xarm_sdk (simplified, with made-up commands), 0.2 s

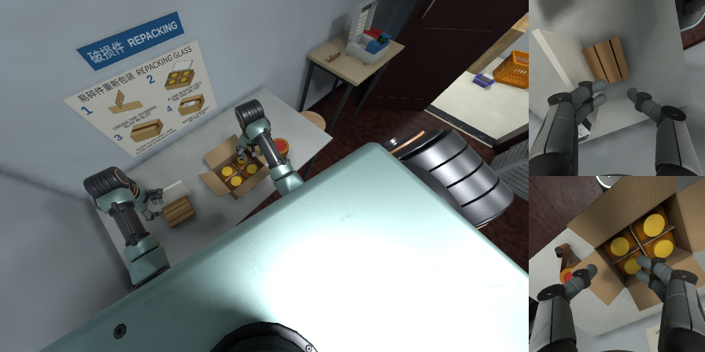R 473 -214 227, 3 1 -100, 35 94 2, 55, tips 0 -37 146, 12 35 146, -12 35 146. L 486 211 196, -1 0 -100, -94 35 1, 28, tips 0 23 146, 12 -22 146, -12 -22 147. Base. Camera 105 -34 860, 37 -24 -90, -54 -84 0
right.set_servo_cartesian([473.4, -213.5, 226.7, 179.1, 1.3, 159.5])
right.set_gripper_position(369)
right.move_thumb(0.0, -36.8, 145.7)
right.move_index(11.5, 35.0, 146.3)
right.move_middle(-11.5, 35.1, 146.1)
left.set_servo_cartesian([486.4, 211.1, 195.7, 179.7, -0.4, -110.3])
left.set_gripper_position(190)
left.move_thumb(0.0, 23.2, 145.5)
left.move_index(11.5, -21.8, 146.4)
left.move_middle(-11.5, -22.3, 146.5)
base.move(0.0, 0.0, 0.0)

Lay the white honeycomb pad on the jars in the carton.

right.set_servo_cartesian([473.6, -213.7, 226.3, 179.1, 1.3, 159.5])
right.set_gripper_position(371)
right.move_thumb(0.0, -37.1, 145.5)
right.move_index(11.5, 35.0, 146.4)
right.move_middle(-11.5, 35.3, 146.2)
left.set_servo_cartesian([540.0, 201.0, 189.6, 179.9, -0.2, -95.5])
left.set_gripper_position(197)
left.move_thumb(0.0, 23.7, 145.7)
left.move_index(11.5, -22.2, 146.4)
left.move_middle(-11.5, -22.9, 146.7)
base.move(0.0, -0.1, 0.0)
